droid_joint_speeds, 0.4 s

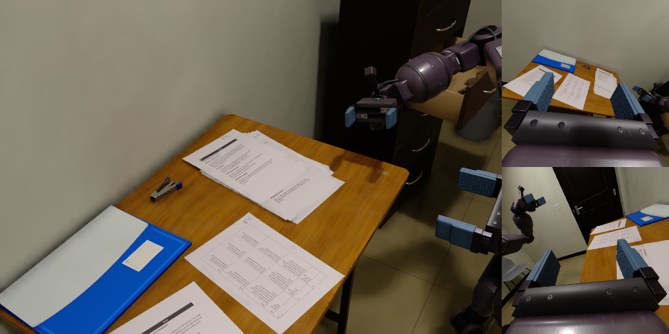R joints -23 69 38 125 17 41 -114, 526 -412 937, 65 74 18, 76 -62 -21, 94. L joints 77 72 -4 138 58 -50 -133, 647 137 1149, 69 -72 -7, -71 -69 15, 94. Torso joints 70. Camera 1065 647 1674, -17 -78 -61, -97 23 -2

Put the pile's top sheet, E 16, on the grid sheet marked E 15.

[0.52, 0.06, -0.23, -0.28, -0.61, 0.21, 0.45, 0.00, 0.00, 0.00, 0.01, 0.01, 0.00, -0.01, 0.01, 0.00, 0.000]
